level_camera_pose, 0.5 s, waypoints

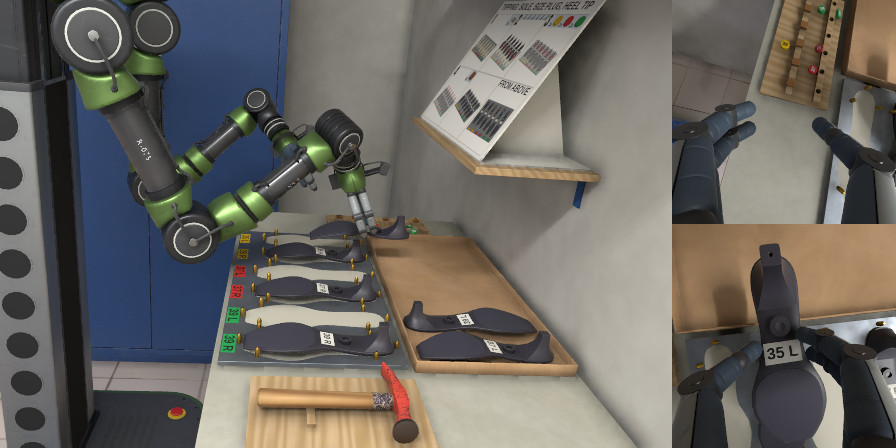R 104 423 1198, 38 93 -3, 6 -6 -100, 39, tips 0 -31 145, 12 20 147, -12 30 146. L -34 411 1469, 57 82 5, 23 -10 -97, 58, tips 0 39 146, 12 -37 147, -12 -37 147. Base. Camera 1321, 3 33 94, 100 -9 0
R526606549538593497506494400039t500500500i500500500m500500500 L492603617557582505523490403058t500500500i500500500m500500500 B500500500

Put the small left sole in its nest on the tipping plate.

R503608573538593498507495400025t500513497i500486495m500489498 Li500499500
